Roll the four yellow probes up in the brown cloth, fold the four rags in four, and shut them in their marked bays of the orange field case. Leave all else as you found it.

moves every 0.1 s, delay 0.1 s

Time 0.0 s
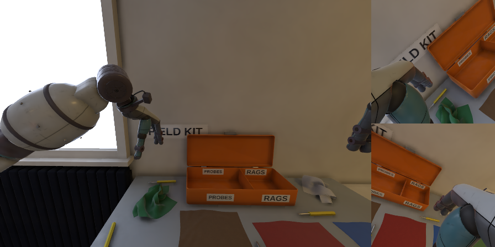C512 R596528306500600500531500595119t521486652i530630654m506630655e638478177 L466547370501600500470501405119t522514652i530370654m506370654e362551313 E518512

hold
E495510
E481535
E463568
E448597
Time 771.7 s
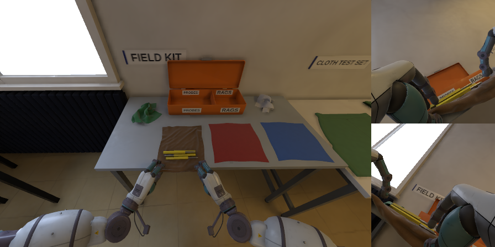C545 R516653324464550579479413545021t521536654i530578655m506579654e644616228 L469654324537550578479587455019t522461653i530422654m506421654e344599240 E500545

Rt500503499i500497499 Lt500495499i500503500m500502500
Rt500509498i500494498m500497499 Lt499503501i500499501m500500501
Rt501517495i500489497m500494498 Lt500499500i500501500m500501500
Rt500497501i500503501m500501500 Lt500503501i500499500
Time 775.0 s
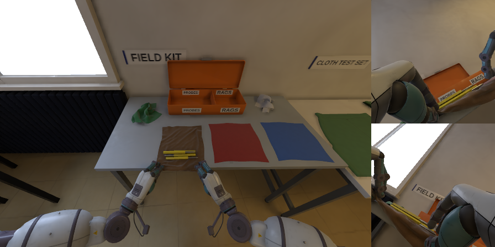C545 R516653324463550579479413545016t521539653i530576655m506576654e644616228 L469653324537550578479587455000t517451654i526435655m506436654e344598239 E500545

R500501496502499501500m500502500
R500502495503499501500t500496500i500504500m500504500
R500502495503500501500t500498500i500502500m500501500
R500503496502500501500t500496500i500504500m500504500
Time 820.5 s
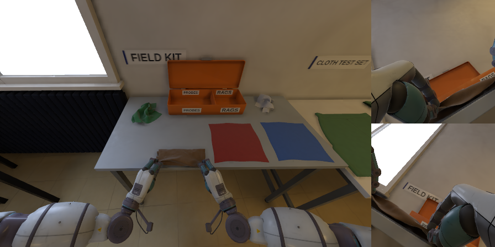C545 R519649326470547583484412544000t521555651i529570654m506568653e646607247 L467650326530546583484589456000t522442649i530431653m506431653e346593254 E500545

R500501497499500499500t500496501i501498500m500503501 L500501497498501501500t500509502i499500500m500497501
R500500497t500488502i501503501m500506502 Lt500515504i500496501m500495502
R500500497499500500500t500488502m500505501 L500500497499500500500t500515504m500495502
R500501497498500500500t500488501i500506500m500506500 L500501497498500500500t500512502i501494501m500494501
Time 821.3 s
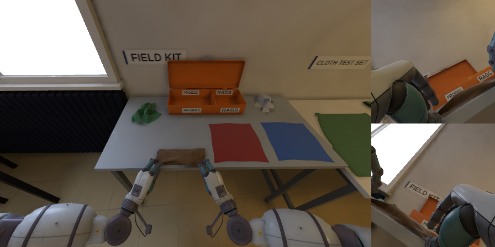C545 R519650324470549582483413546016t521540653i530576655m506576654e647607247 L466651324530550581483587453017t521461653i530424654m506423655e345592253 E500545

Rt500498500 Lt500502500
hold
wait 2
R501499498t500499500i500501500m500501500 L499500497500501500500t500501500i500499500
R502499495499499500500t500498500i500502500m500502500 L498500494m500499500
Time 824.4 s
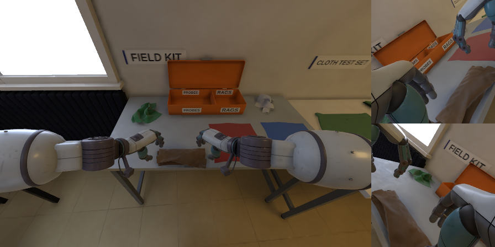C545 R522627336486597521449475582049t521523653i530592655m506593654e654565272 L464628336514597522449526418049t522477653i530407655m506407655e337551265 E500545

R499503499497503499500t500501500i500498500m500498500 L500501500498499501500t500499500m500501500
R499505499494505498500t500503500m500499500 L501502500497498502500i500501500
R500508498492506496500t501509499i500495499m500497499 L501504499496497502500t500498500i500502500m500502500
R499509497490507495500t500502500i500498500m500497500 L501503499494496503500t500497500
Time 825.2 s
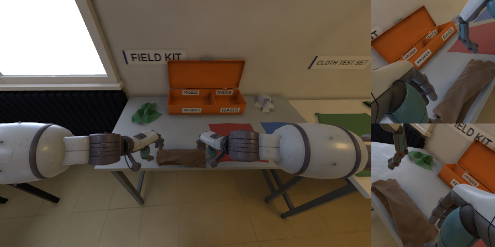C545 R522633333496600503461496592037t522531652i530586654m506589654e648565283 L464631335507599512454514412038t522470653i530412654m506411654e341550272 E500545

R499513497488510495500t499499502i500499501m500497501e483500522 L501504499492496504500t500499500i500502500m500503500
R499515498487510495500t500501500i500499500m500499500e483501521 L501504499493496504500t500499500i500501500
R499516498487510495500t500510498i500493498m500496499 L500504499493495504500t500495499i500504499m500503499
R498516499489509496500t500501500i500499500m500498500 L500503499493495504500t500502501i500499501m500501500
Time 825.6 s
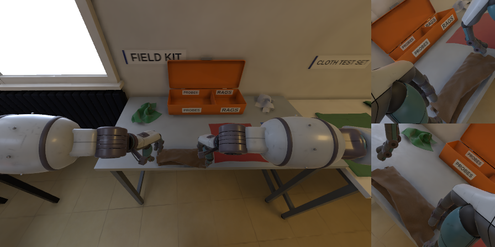C545 R522639331503598483476517595031t522533653i530584654m506585654e639567292 L464632334501600500460501408031t522467653i530416654m506415654e345547280 E500545

R498516500491507497500 L501503498494497503500t500497500i500502500m500502500
R499513500494505498500 L501502498496498502500t500503501i500498501m500500501
R500509499496504499500 L500502499497498502500i500501500
R499504499 Li500499500
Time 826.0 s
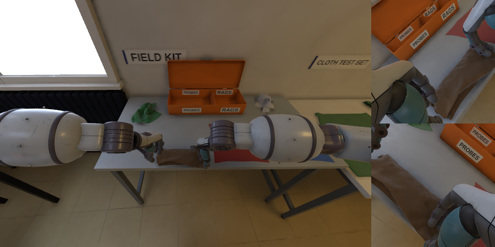C545 R521645330504596471486529595029t522533653i530583655m506583655e636569295 L464633333498600493465492407028t522466653i530417654m506416655e347546283 E500545

R499501500499501500500
hold
hold
hold
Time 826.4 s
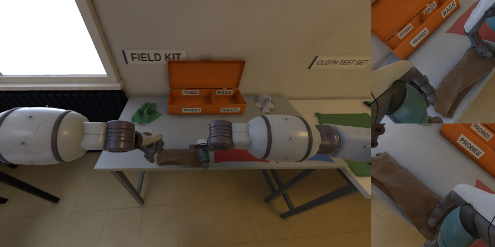C545 R521646330504595470487531594029t522533653i530583655m506583655e635570296 L464634333497600492466491406030t522467653i530416654m506416655e348546284 E500545

R501501500
R501502500
hold
R500502500
hold
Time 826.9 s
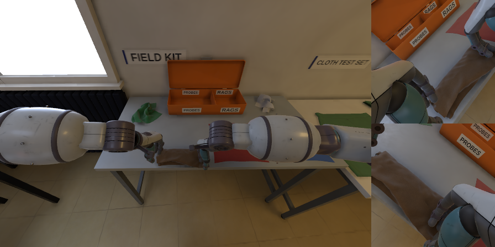C545 R521646330504595470487531594029t522533653i530583655m506583655e635570296 L464634333497600492466491406030t522467653i530416654m506416655e348546284 E500545

R500502500
R500502500
hold
R500502500
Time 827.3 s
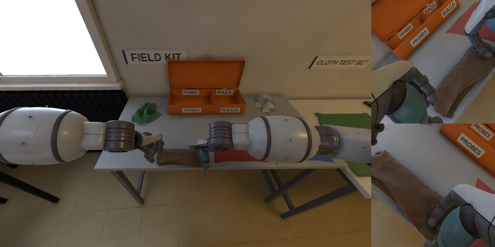C545 R521647330504595470487531594029t522533653i530583655m506583655e635570295 L464634333497600492466491406030t522467653i530416654m506416655e348546284 E500545

hold
R500502500
R500502500
hold
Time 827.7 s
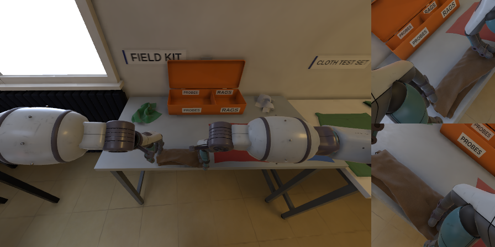C545 R521648330504595470487531594029t522533653i530583655m506583655e635571295 L464634333497600492466491406030t522467653i530416654m506416655e348546284 E500545

R500502499
hold
R500502500
R500502500
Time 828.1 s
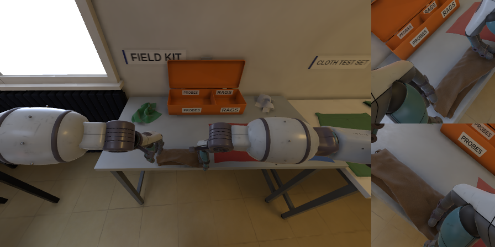C545 R521648330504595470487531594029t522533653i530583655m506583655e635571295 L464634333497600492466491406030t522467653i530416654m506416655e348546284 E500545

R500502500
R500502500
R500500500i500501500
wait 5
R500500499
R500500497500499500500
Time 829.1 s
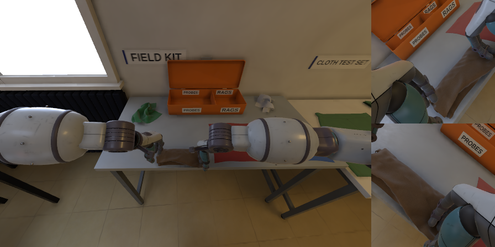C545 R521649330504595470487531594029t521533653i530583654m506583654e635571295 L464634333497600492466491406030t522467653i530416654m506416655e348546284 E500545

R500500496
R500500496
R500501497
R500501497
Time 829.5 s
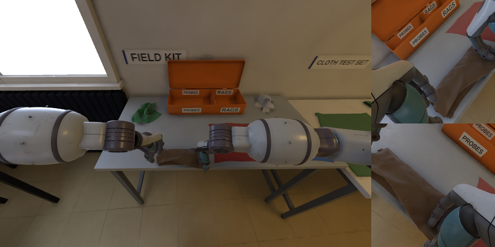C545 R521649328504595470486531594030t521533653i530583654m506583654e636571295 L464634333497600492466491406030t522467653i530416654m506416655e348546284 E500545

R500501497
R500501496
R500501496
R500501496i500501501
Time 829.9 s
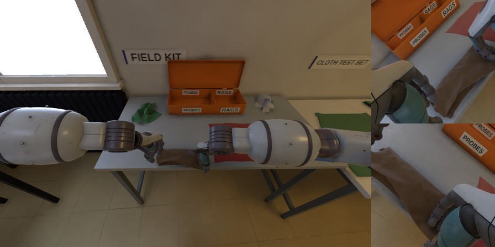C545 R521649327504595470486530594030t521533653i530583654m506583654e636572294 L464634333497600492466491406030t522467653i530416654m506416655e348546284 E500545

R500501497
R500501497499500499500
R501501496
R500501496
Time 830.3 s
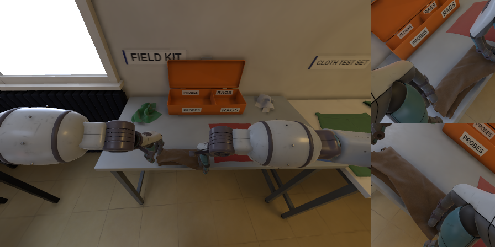C545 R521649326504595470486530594029t521533653i530583655m506583654e636572294 L464634333497600492466491406030t522467653i530416654m506416655e348546284 E500545

hold
hold
Ri500502500
hold
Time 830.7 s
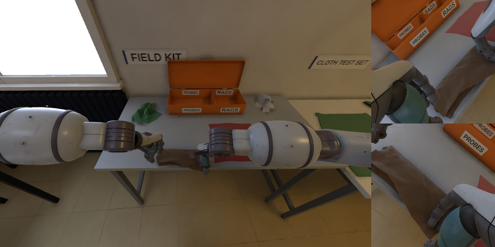C545 R521649325505595470487531594029t521533653i530583655m506583654e636572294 L464634333497600492466491406030t522467653i530416654m506416655e348546284 E500545

hold
R501498499 L497499501500501500500
R500493500t500499500m500501500 L494498502501502500500
R499487501i500502500 L489496504502503499500
R497482503501500500500t500498500i500501500m500501500 L485495504502504498500
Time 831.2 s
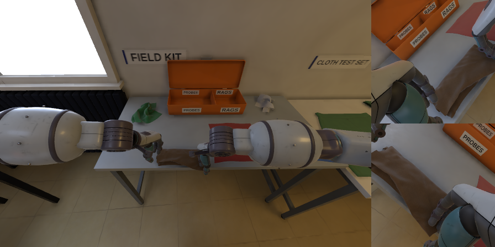C545 R521647325505595469487531594031t521533653i530585655m506584655e636572294 L462633333497600493464492407030t522467653i530416654m506416655e347546282 E500545

R493479506503501501500t500495500i500503500m500504500 L479493506502505498500
R487479511506502501500t500499500i500500499m500501500e492492511 L477492507503506498500
R482483515508502501500t500497500i500503500m500504500 L476492507503507498500
R480487517508502501500t500499500i500501500m500501500 L475494507503508498500
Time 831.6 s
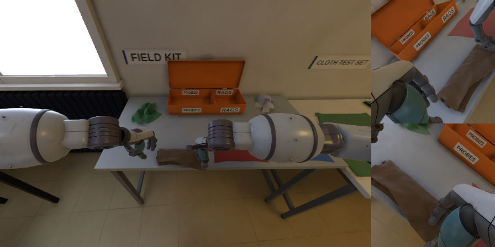C545 R517639329503597475488525596036t521529653i530586654m506586655e635569297 L454630336499600497457496410030t522467653i530416654m506416655e341544273 E500545

R479490518508502501500t500496500i500504500m500505500 L474495507504509497500
R479491518509502501500t500499500i500501500m500501500 L474495506505511497500
R477494516509503500500t500496500i500504500m500504500 L474497504505512496500e487494466
R475497514508504500500t500499500i500501500m500501500e475506519 L475499503504513496500
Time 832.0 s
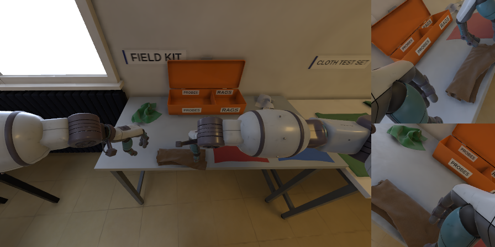C545 R509635336501599486490514599042t521527653i530589655m506590655e628570303 L444628339502600503444503417030t522467653i530416654m506416655e334543259 E500545

R472500511507504500500t500495500i500504500m500504500e472507519 L475500503504513495500
R472502509506504500500t500499500i500501500m500501500e471508518 L476500503505513495500
R474505506505504500500t500496500i500504500m500503500e473510515 L478501503505512495500
R479504505504503500500t500499500i500501500m500501500e476510512 L481501502504510496500
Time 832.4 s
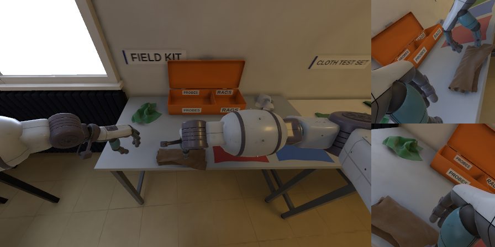C545 R498635341500600495496505600048t521524653i530593655m506593655e617573310 L434628340509599509431512429030t522467653i530416654m506416655e330541246 E500545

R484502504504502500500t500496500i500504500m500504500e482506509 L487499502503507497500
R490503502502502500500t501493500i500506500m500507500 L491501501501505499500
R495501501t501490500i500509500m500509500
Rt500489500i500510500m500510500 L499500501500501500500
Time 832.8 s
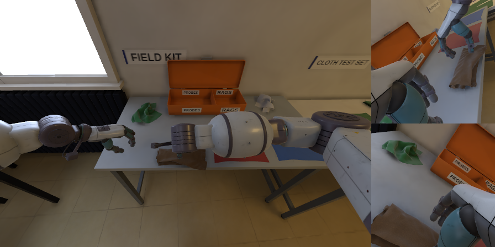C545 R492636342500600499500501600064t521516653i530600655m506601655e608576315 L429628341513599511424517437030t522467653i530416654m506416655e329541241 E500545

R500500500t500491500i500509500m500509500 L500500500
Rt500494500
hold
R500501500t500499500
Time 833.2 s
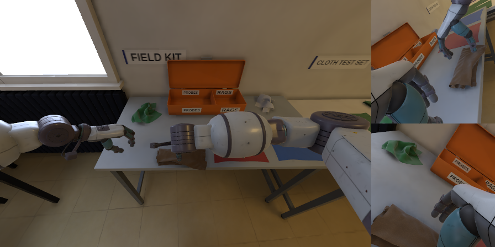C545 R492636342500600499500501600081t521508653i530609655m506609655e608576315 L429628341513599511424517437030t522467653i530416654m506416655e329541241 E500545

R500503501
R500506501t500501500
R499509502t500506500i500497500m500498500
R499513502499500500500t500502500i500498500
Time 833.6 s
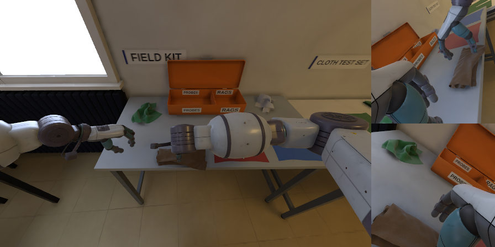C545 R492637343500600499500501600081t521507653i530609655m506609655e608576314 L429628341513599511424517437030t522467653i530416654m506416655e329541241 E500545

R499516503t500505500i500496500m500497500
R499517503499500501500t500499500i500499500m500499500
R499516503t500502500i500499500m500499500e500505498
R500513503499500500500t500499500m500499500
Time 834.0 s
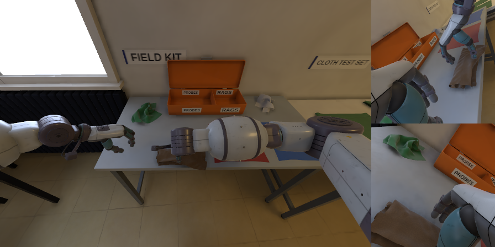C545 R491645344500600498500502600075t521511653i530605655m506607655e608580313 L429628341513599511424517437030t522467653i530416654m506416655e329541241 E500545

R500509502
R499506501m500499500
hold
hold
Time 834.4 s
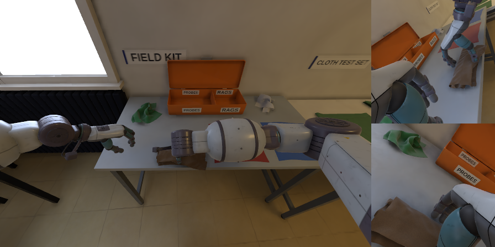C545 R491647345500600497500503600074t521511653i530605655m506606655e607581313 L429628341513599511424517437030t522467653i530416654m506416655e329541241 E500545

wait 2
R501501500
hold
R500502500
R500502500
R500503499
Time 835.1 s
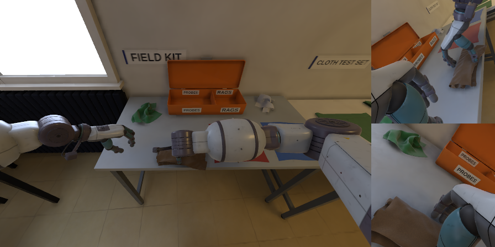C545 R491648345500600497500503600074t521511653i530605655m506606655e607581313 L429628341513599511424517437030t522467653i530416654m506416655e329541241 E500545

hold
R500502500
R500502500
R500503500
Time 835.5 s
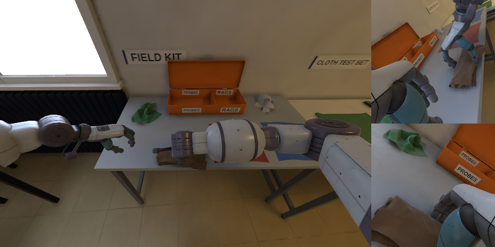C545 R491648344500600497500503600074t521511653i530605655m506606655e607582313 L429628341513599511424517437030t522467653i530416654m506416655e329541241 E500545

R500503500
R500503500
hold
R500502500
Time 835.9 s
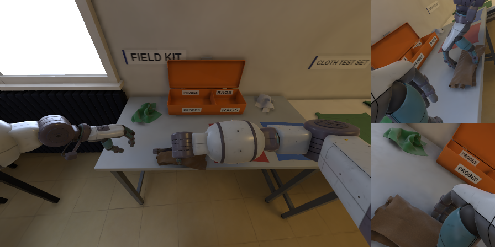C545 R491650345500600497500503600074t521511653i530606655m506606655e607582313 L429628341513599511424517437030t522467653i530416654m506416655e329541241 E500545

R500502500
R500503500
R500500500i500499500
hold
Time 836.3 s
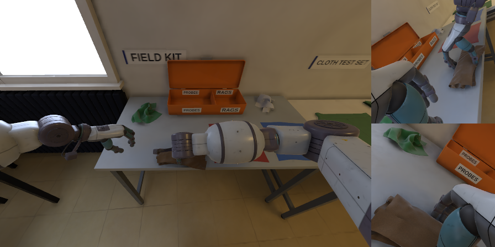C545 R491650345500600497500503600074t521511653i530606655m506605654e607583313 L429628341513599511424517437030t522467653i530416654m506416655e329541241 E500545

hold
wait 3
Rt500502500i500497500m500497500
R500500499i500498500m500499500
Rt500506500i500496500m500498500
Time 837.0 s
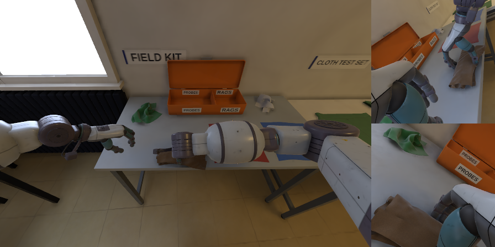C545 R491650345500600497500503600073t521511653i530605655m506605655e607583312 L429628341513599511424517437030t522467653i530416654m506416655e329541241 E500545

Rt500509500i500494500m500497500
hold
Rt500507499i500494499m500495499
Rt500506499i500494499m500495499
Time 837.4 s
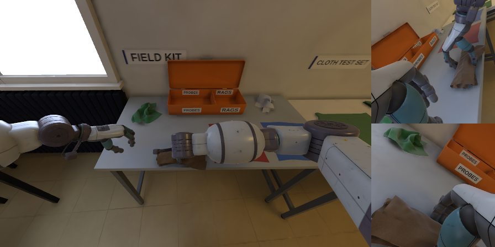C545 R491650344500600497500503600062t521519653i530600655m506602655e607583312 L429628341513599511424517437030t522467653i530416654m506416655e329541241 E500545

Rt500506500i500494500m500495500
Rt500505500i500495500m500496500
Rt500505500i500495500m500496500
Rt500506499i500495500m500496500
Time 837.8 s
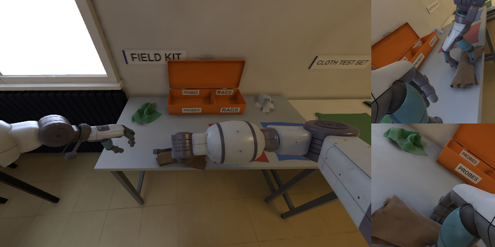C545 R491650344500600497500503600050t521524653i530594654m506596654e607583312 L429628341513599511424517437030t522467653i530416654m506416655e329541241 E500545

Rt500506499i500495500m500496500
Rt500505499i500495500m500496500
R500500501499500500500t500505500
Rt500506499i500495499m500497499
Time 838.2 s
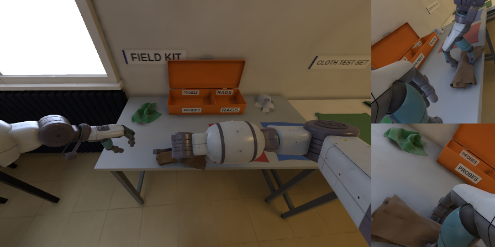C545 R491650344500600497500503600043t521527653i530590654m506592654e607583312 L429628341513599511424517437030t522467653i530416654m506416655e329541241 E500545

R500501500i500495499m500496499
Rt501507499
hold
hold
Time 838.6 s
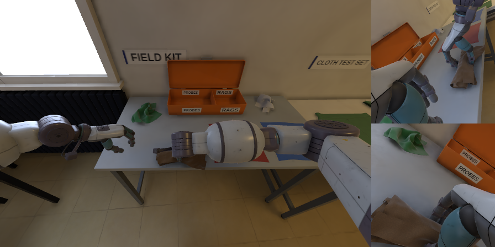C545 R491650344500600496500504600042t521527653i530589654m506590654e607582313 L429628341513599511424517437030t522467653i530416654m506416655e329541241 E500545

hold
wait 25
Rt501508499i500494499
Rt501510498i500493499m500496499
hold
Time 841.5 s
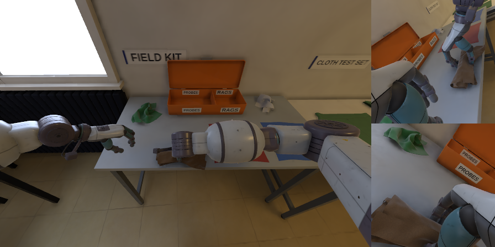C545 R491650344500600496500504600040t522528653i530588654m506590654e607582313 L429628341513599511424517437030t522467653i530416654m506416655e329541241 E500545

Rt501510498m500496499
Rt500506499i500496499m500497500
hold
Rt500505499i500496499m500498500
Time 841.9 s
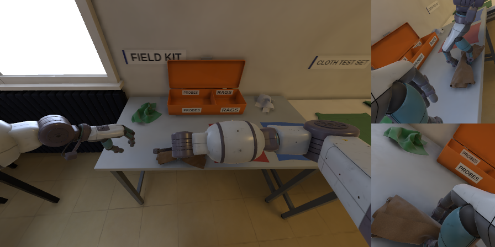C545 R491650344500600496500504600029t522535651i530584653m506585653e607583312 L429628341513599511424517437030t522467653i530416654m506416655e329541241 E500545

Ri500495500m500497500
Rt500505500
R500500500t500505500
R500499501t500506499i500495499m500498500
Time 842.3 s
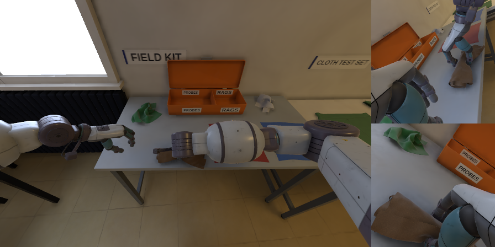C545 R491650344500600496500504600024t522538652i530581654m506583653e607583312 L429628341513599511424517437030t522467653i530416654m506416655e329541241 E500545

R500498501m500497500
R500497501t500506499i500494499m500497500
R500495501m500497500
R500494501t500505499
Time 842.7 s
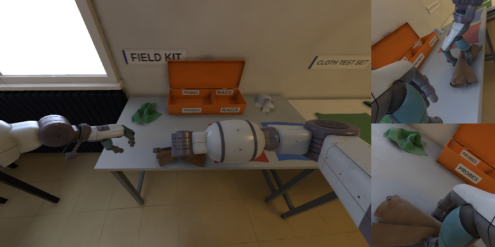C545 R491649345500600496500504600018t522541651i530578654m506580653e607582313 L429628341513599511424517437030t522467653i530416654m506416655e329541241 E500545

R500493501t501505499i499496499m500498500
R501493502500501500500t501506499i499495499m500498500
R501493503
R500494504501500500500m500498499
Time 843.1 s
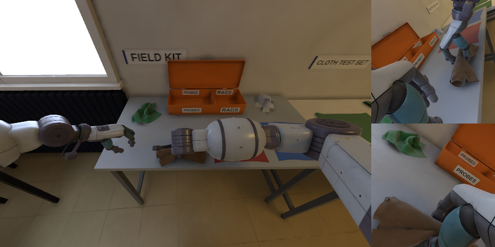C545 R491646345500600496501504600016t522541652i529577654m506578654e607581313 L429628341513599511424517437030t522467653i530416654m506416655e329541241 E500545

R500494504t501507498i500494499m500497499
R500494504
R500494504501500500500
R500494504
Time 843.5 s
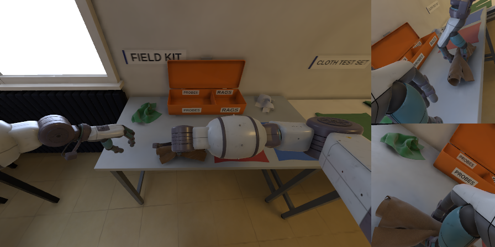C545 R491644347500600497500503600015t522541652i530577654m506577653e607580313 L429628341513599511424517437030t522467653i530416654m506416655e329541241 E500545

R500493504
R501493505501500500500e501493502
R501494505
R501495505
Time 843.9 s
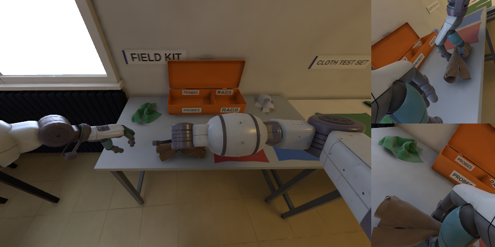C545 R491641349500600499500501600015t522541652i530577654m506577653e608579314 L429628341513599511424517437030t522467653i530416654m506416655e329541241 E500545

R500496505
R500495505501500500500
R500496503
R500497502
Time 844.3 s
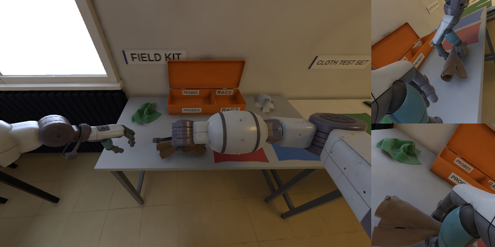C545 R491640351500600499500501600015t522541652i530577654m506577653e608577314 L429628341513599511424517437030t522467653i530416654m506416655e329541241 E500545

R500498501
hold
hold
hold
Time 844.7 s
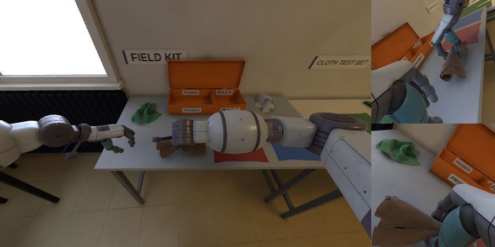C545 R491639351500600500500500600015t522541652i530577654m506577653e608577314 L429628341513599511424517437030t522467653i530416654m506416655e329541241 E500545

hold
hold
hold
hold
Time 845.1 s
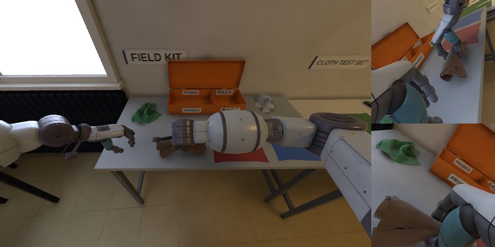C545 R491639351500600500500500600015t522541652i530577654m506577653e608577314 L429628341513599511424517437030t522467653i530416654m506416655e329541241 E500545

hold
hold
hold
hold
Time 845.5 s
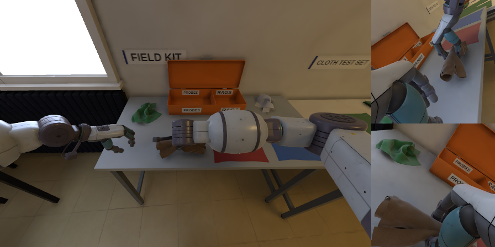C545 R491639351500600500500500600015t522541652i530577654m506577653e608577314 L429628341513599511424517437030t522467653i530416654m506416655e329541241 E500545

hold
hold
hold
hold
